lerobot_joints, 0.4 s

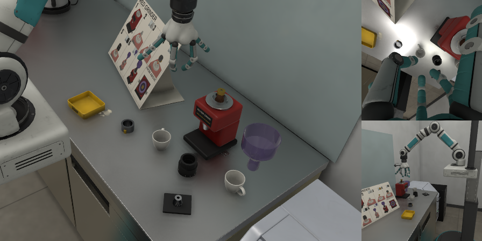R joints -12 36 95 0 49 120, 619 122 311, 0 0 -100, -32 -95 0, 37, tips 0 -26 147, 113 -37 129, 15 22 146, -16 21 147, -108 -35 133. Torso joints 882. Base. Camera -45 -662 975, 50 56 -66, 79 -60 9
{"j1.pos": -12.1, "j2.pos": 36.2, "j3.pos": 95.0, "j4.pos": 0.3, "j5.pos": 48.7, "j6.pos": 120.5, "grip.pos": 23, "thumb_x.pos": 0.0, "thumb_y.pos": -26.4, "thumb_z.pos": 146.8, "index_x.pos": 112.8, "index_y.pos": -36.7, "index_z.pos": 129.2, "middle_x.pos": 15.3, "middle_y.pos": 21.7, "middle_z.pos": 146.3, "ring_x.pos": -15.5, "ring_y.pos": 21.2, "ring_z.pos": 146.5, "little_x.pos": -108.3, "little_y.pos": -35.2, "little_z.pos": 133.3, "t1.pos": 881.6, "forward.pos": 0.0, "left.pos": 0.0, "turn_left.pos": 0.0}

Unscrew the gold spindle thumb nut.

{"j1.pos": -4.8, "j2.pos": 46.2, "j3.pos": 80.6, "j4.pos": 0.0, "j5.pos": 52.9, "j6.pos": 130.5, "grip.pos": 24, "thumb_x.pos": 0.0, "thumb_y.pos": -26.8, "thumb_z.pos": 147.0, "index_x.pos": 112.7, "index_y.pos": -36.7, "index_z.pos": 129.5, "middle_x.pos": 15.4, "middle_y.pos": 22.4, "middle_z.pos": 146.5, "ring_x.pos": -15.9, "ring_y.pos": 21.5, "ring_z.pos": 146.7, "little_x.pos": -109.6, "little_y.pos": -35.9, "little_z.pos": 131.9, "t1.pos": 881.5, "forward.pos": 0.0, "left.pos": 0.0, "turn_left.pos": 0.0}
